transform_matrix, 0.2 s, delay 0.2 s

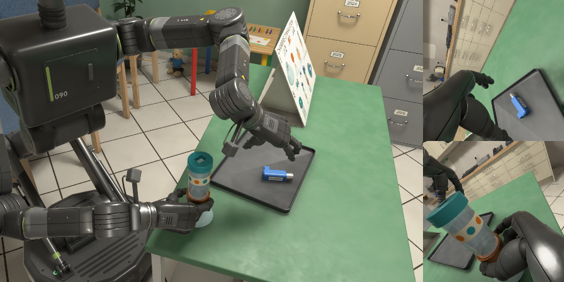R 543 65 76, -33 88 -34, 94 35 0, 35, tips 15 13 125, 15 79 125, 6 45 63, -10 42 56, -22 41 51. L 602 253 161, -29 41 -87, -83 -55 2, 96, tips 15 12 123, 24 -106 124, 6 -106 125, -10 -40 66, -22 -39 59. Base. Camera 986 -378 729, -54 58 -61, 70 71 6
right matrix: -0.121 0.935 -0.333 0.543 0.319 0.354 0.879 0.065 0.940 0.000 -0.341 0.076; gripper: 0.035; thumb: 0.015 0.013 0.125; index: 0.015 0.079 0.125; middle: 0.006 0.045 0.063; ring: -0.010 0.042 0.056; little: -0.022 0.041 0.051
left matrix: 0.472 -0.834 -0.286 0.602 -0.728 -0.552 0.407 0.253 -0.497 0.016 -0.867 0.161; gripper: 0.096; thumb: 0.015 0.012 0.123; index: 0.024 -0.106 0.124; middle: 0.006 -0.106 0.125; ring: -0.010 -0.040 0.066; little: -0.022 -0.039 0.059
base: 0.000 0.000 0.000

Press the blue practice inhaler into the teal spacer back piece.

right matrix: -0.120 0.935 -0.334 0.542 0.320 0.355 0.879 0.066 0.940 -0.001 -0.342 0.075; gripper: 0.020; thumb: 0.015 0.037 0.121; index: 0.018 0.056 0.121; little: -0.021 0.041 0.052
left matrix: 0.510 -0.764 -0.396 0.620 -0.570 -0.645 0.509 0.307 -0.644 -0.033 -0.764 0.102; thumb: 0.015 0.013 0.123; ring: -0.010 -0.040 0.065; little: -0.021 -0.040 0.058
